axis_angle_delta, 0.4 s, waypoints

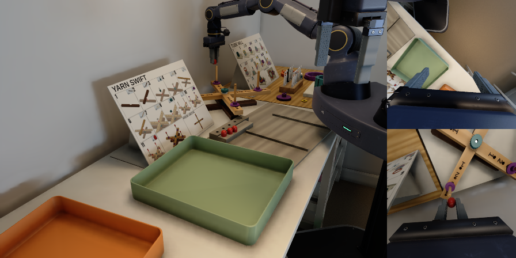R 410 -716 193, 0 0 -100, 83 56 0, 20. L 419 323 405, 0 0 -100, 0 100 0, 110. Base. Camera 749 803 540, -13 -90 -42, -99 16 -3

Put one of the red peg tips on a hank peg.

right position: -1.0 0.6 -0.1; rotation: -0.29 -0.40 -0.87 0.3; gripper: 0.0
left position: 0.0 0.0 0.0
base: 0.0 0.0 0.0
